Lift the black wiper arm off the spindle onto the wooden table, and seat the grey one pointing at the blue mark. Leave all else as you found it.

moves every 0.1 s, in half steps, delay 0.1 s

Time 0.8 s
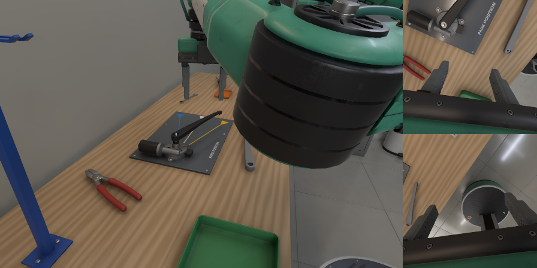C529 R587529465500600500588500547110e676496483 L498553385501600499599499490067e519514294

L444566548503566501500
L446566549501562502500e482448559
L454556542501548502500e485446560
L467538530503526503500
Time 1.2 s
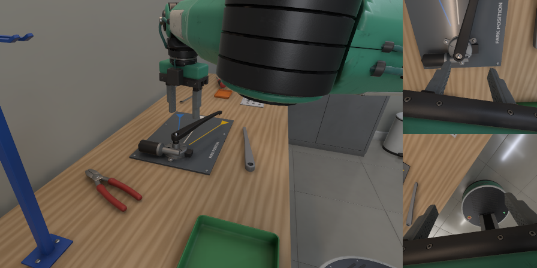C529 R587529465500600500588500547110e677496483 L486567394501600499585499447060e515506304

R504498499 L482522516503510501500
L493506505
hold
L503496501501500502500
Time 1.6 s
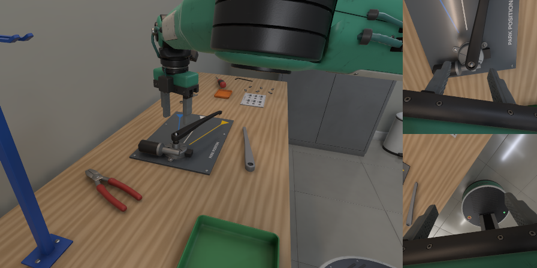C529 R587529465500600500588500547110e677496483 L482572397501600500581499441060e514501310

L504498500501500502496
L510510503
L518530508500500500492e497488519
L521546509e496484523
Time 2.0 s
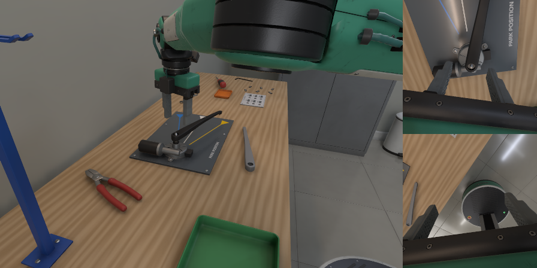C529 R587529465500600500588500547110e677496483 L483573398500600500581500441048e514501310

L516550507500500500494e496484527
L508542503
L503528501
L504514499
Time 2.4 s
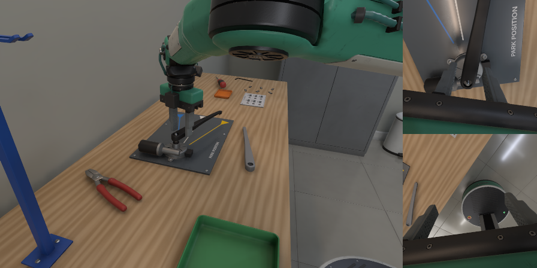C529 R587530465500600500588500547110e677496483 L485583399500600500581500441042e513499314

hold
hold
L502496499500500500460
L502496499500500500460
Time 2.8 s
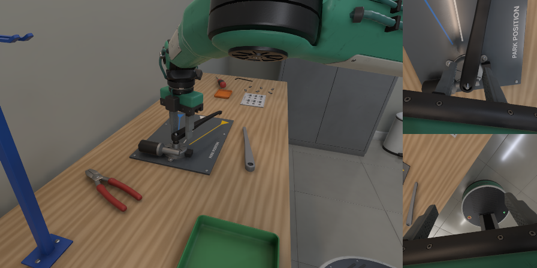C529 R587529465500600500588500547110e676496483 L485585399500600500581500441041e513499315

L502496499500500500468
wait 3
L502480499
L502462499
L504448499
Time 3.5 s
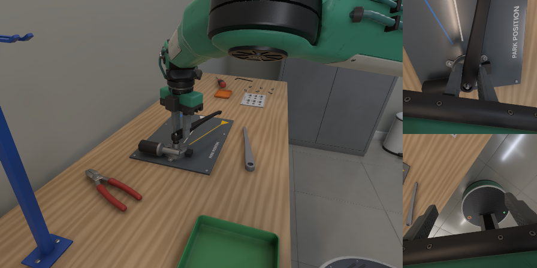C529 R587530465500600500588500547110e677496483 L485584399500600500581500441024e513499315

L504452499
L503460497
L501466497
L504478499
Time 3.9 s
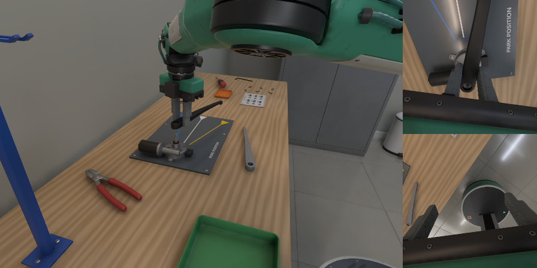C529 R587529465500600500588500547110e677496483 L485575399500600500581500441024e513498312

hold
hold
L502498499
hold
L503498497
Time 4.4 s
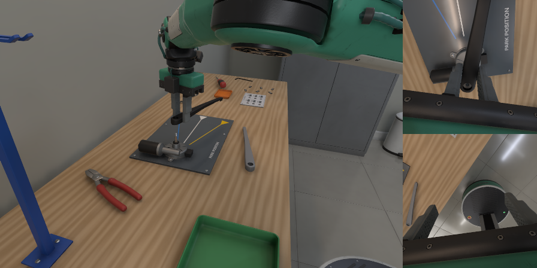C529 R587529465500600500588500547110e677496483 L485573399500600500581500441024e514497312

L507496491
L518496463501492502500
L530496428501484502500
L541496402500478500500
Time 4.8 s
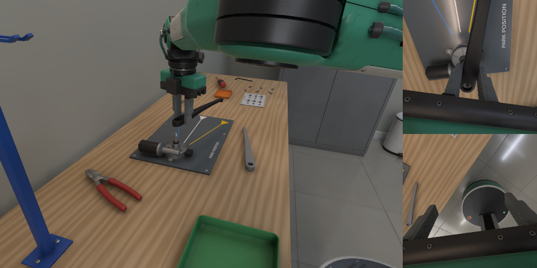C529 R587530466500600500588500547110e676496483 L487573394499600500583501444024e514500308

L548500388500476500500
L550522388500476500500e560652407
L549546386497474499500e575640417
L549564384496474500500e589620420
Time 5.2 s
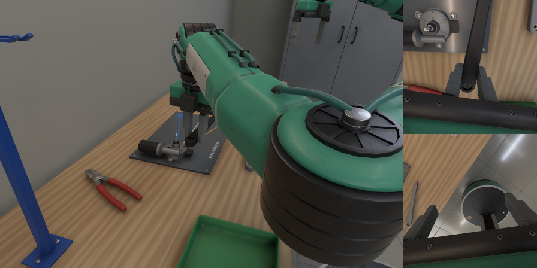C529 R587529465500600500588500547110e677496483 L497576373500600501591501458024e524529286

L549574390498474501500e598604427
L543576403498476501500e595576435
L534572424497480499500
L519552456497488499500
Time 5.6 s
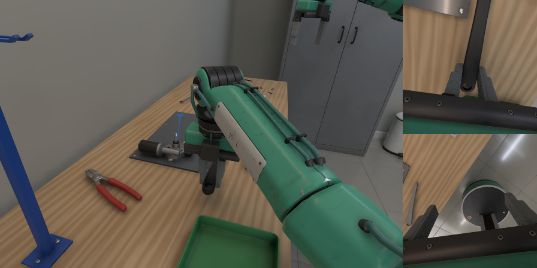C529 R587529465500600500588500547110e677496483 L506591352499600500597501474024e544552271

L509536479500494500500
L504518494
L504508499500498500522
hold
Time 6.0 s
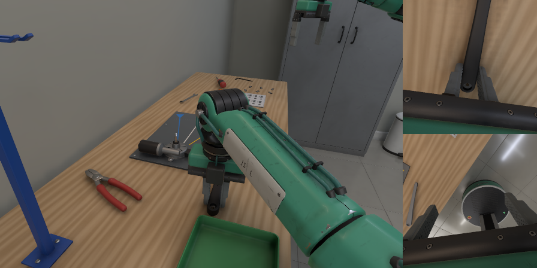C529 R587530465500600500588500547110e676496483 L508598348500600501598500479025e551556266

L502500499
hold
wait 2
L502474499
L507450506501500502506
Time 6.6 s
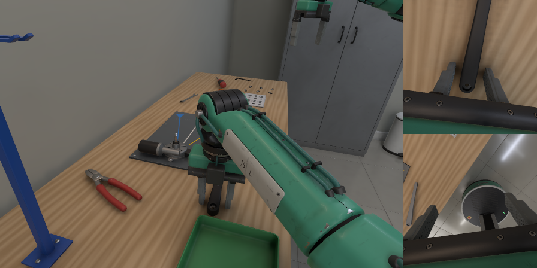C529 R587529465500600500588500547110e676496483 L508598348500600500598499479046e551556267

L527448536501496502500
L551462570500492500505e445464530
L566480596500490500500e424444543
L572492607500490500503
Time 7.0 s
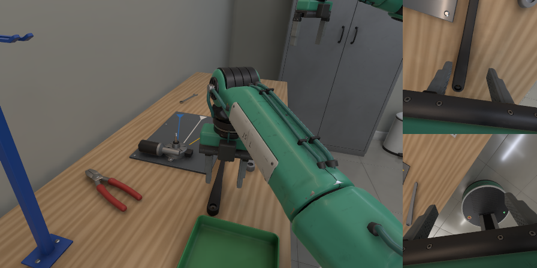C529 R587529465500600500588500547110e676496483 L514589358500600500599500483057e545553270

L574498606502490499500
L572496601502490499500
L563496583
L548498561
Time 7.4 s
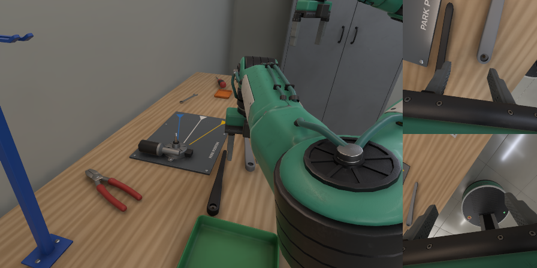C529 R587529465500600500588500547110e676496483 L528589379499600499599501490060e527535284

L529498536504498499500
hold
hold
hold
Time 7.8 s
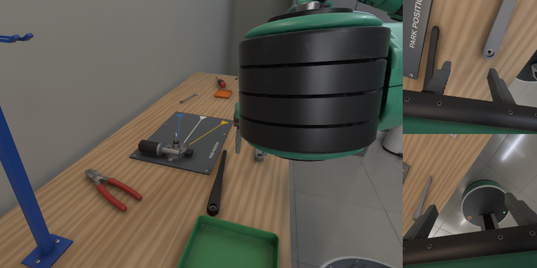C529 R587530466500600500588500547110e676496483 L533589385499600500600501492060e518514295

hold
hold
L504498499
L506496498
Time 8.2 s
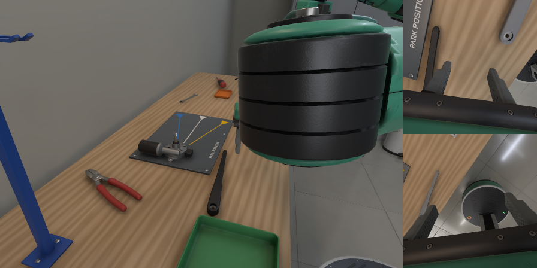C529 R587529465500600500588500547110e676496483 L533589385499600500600501491060e518515295

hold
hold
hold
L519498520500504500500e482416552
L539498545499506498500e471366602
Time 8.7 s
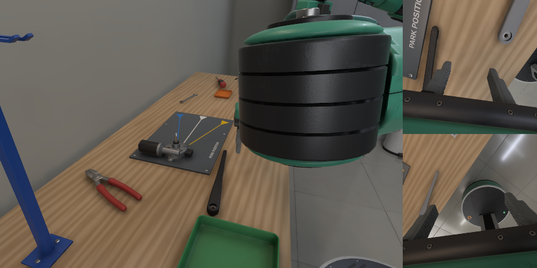C529 R587529465500600500588500547110e676496483 L533589385499600500600501491060e518515295

L560496569497510499500e473356648
L568500579499512498500e485398659
L559500567500510500500e494434627
L543498543502506499500
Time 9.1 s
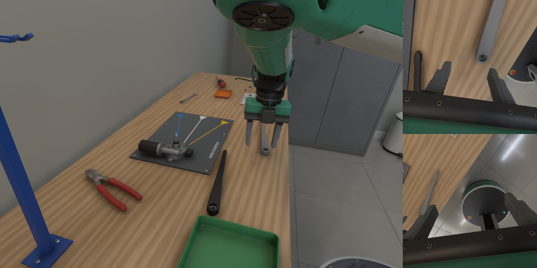C529 R587530466500600500588500547110e676496483 L543589397500600499599500486060e514489321

L523496521
L509496507502502499500
hold
hold
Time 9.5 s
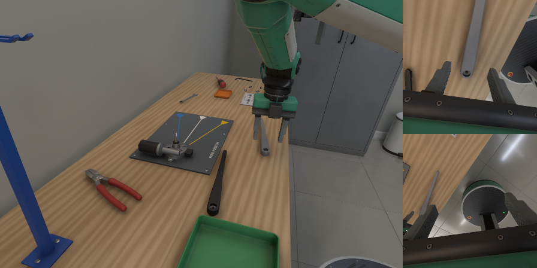C529 R587529465500600500588500547110e676496483 L548588403500600500599500483060e514485332

L503512501500500500496
L501526502500500500488
L500534500
L500532500500498500494
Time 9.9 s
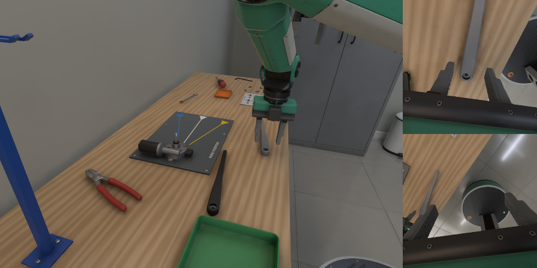C529 R587529465500600500588500547110e676496483 L548591404500600500598500482048e514485334

L502524499
L503514501
L502506499
hold
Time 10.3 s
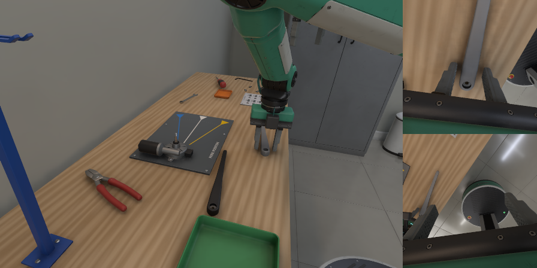C529 R587529465500600500588500547110e676496483 L547597404500600499599500483042e513487338

hold
L504498499500500500460
L504498499500500500460
L502498499500500500461
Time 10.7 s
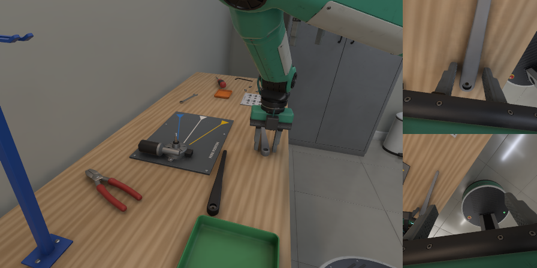C529 R587529465500600500588500547110e676496483 L547597404500600499599500483039e513487338

L502496499
hold
hold
hold
L502472499
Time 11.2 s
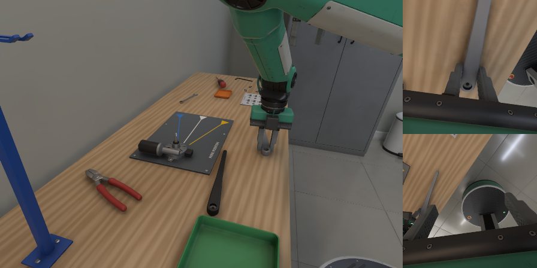C529 R587529465500600500588500547110e676496483 L547597404500600499599500483024e513487338

L493442498
L461416498500498500500
L423410496500494500500e505504416
L392418498500490500500e504518417
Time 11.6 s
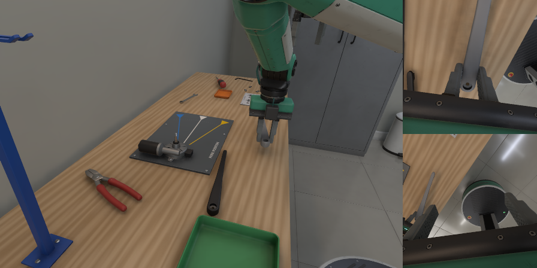C529 R587529465500600500588500547110e676496483 L544588404500600500599500484024e514485330

L376436497500488500500
L370462498498488501500
L370484498499488503500
L374496498499488503500
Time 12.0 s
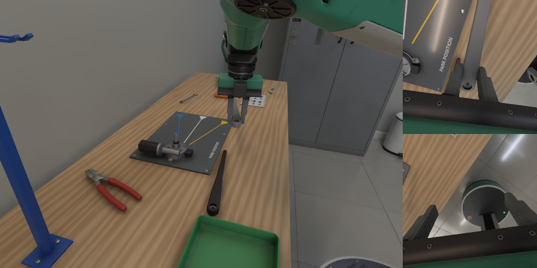C529 R587529465500600500588500547110e676496483 L520575403501600500600499491024e515489316

L374498498499488503500
L383498497499488503500
L392498498501490502500
L422498499501494502500
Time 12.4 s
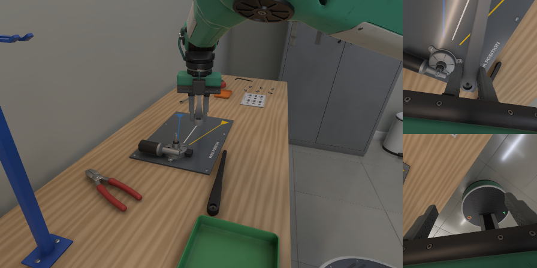C529 R587529465500600500588500547110e676496483 L494574403501600499600499500024e514489317

L452498498501496502500
L480496497
hold
L502496499
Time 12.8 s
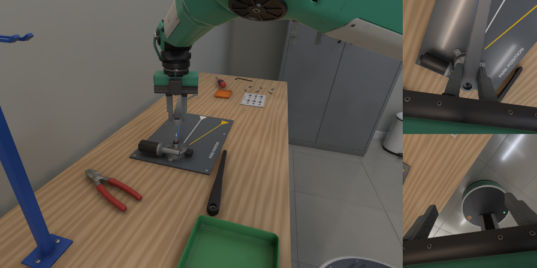C529 R587530465500600500588500547110e677496483 L482574403500600499600500503024e514489320

hold
L504500499
L502506488
L501512480
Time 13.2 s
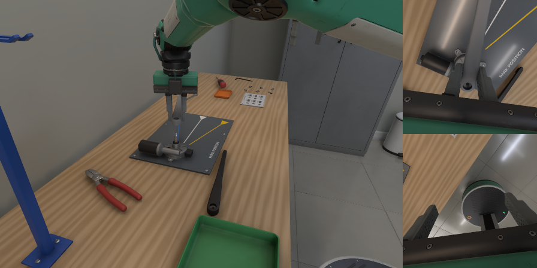C529 R587529465500600500588500547110e677496483 L482574403500600499600500503024e514489320

L502514482
L502516488
L503518497
L504520499
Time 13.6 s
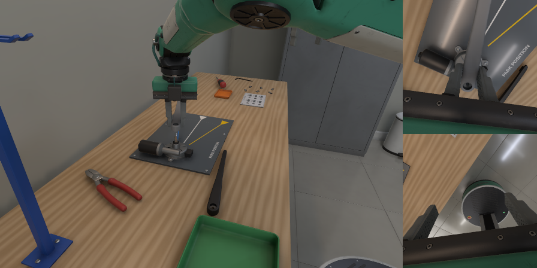C529 R587529465500600500588500547110e677496483 L481578400500600499600500503024e514491318

L502524499
L502528499
L504532499
L504526500
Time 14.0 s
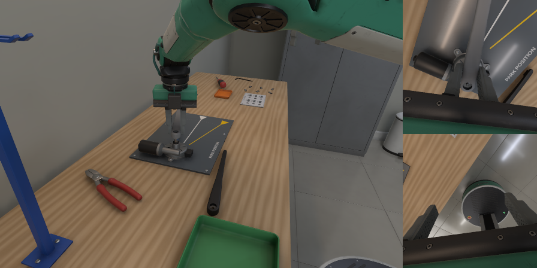C529 R587529465500600500588500547110e677496483 L481584400500600499600500503024e513492320

L502508499
L502494499
L504490499
hold
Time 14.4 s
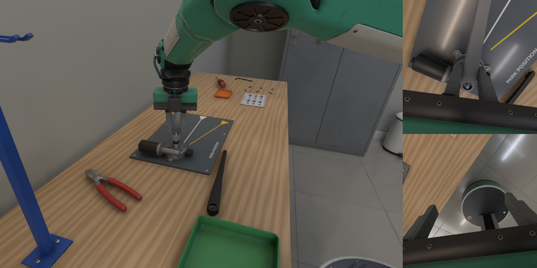C529 R587530465500600500588500547110e676496483 L481585400500600499600500503024e513492320

hold
hold
L503490501499500498520
hold
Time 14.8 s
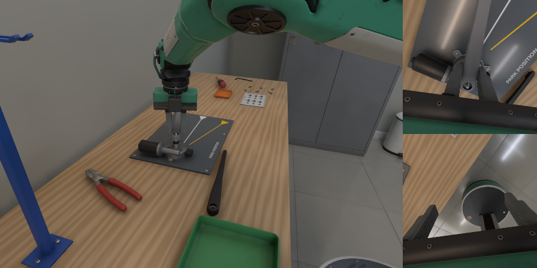C529 R587529466500600500588500547110e677496483 L481585400500600499600500503024e513492320

L504496499
hold
L503496497500500500518
L503476497e500502496
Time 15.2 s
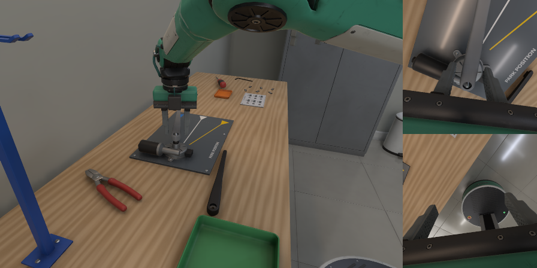C529 R587529465500600500588500547110e677496483 L481584400501600499600499503044e513492320

L505454496501500502524
L512430493
L523420487500500500527
L534422482
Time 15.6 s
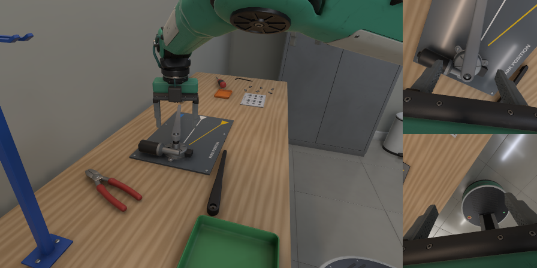C529 R587529465500600500588500547110e677496483 L482576399500600500600500503086e514492316

L538440481
L525466486498500501500
L510488494
hold
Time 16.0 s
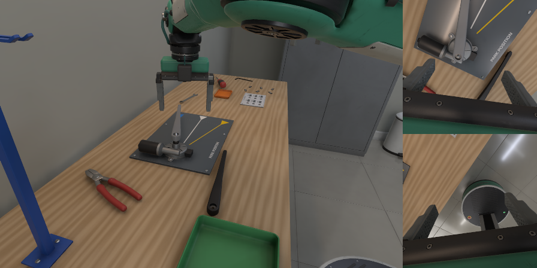C529 R587529465500600500588500547110e677496483 L488564396500600500600500503109e516493309

hold
hold
hold
L503496497
L503496497
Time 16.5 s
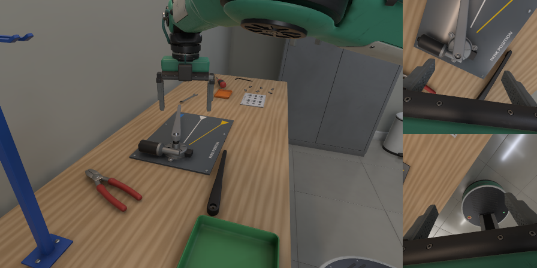C529 R587529465500600500588500547110e676496483 L488564396500600499600500503109e516493309

hold
hold
L504496499
hold
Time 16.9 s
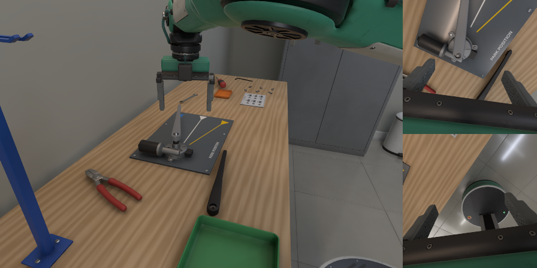C529 R587529465500600500588500547110e676496483 L488564396500600499600500503109e516493309

hold
hold
hold
hold
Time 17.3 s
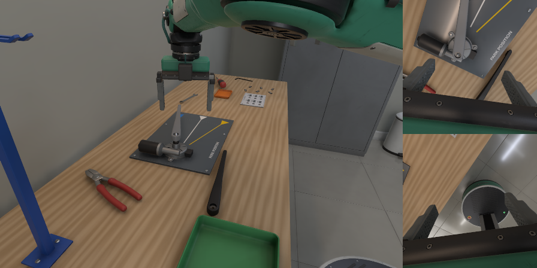C529 R587529465500600500588500547110e677496483 L488564396500600499600500503109e516493308

done
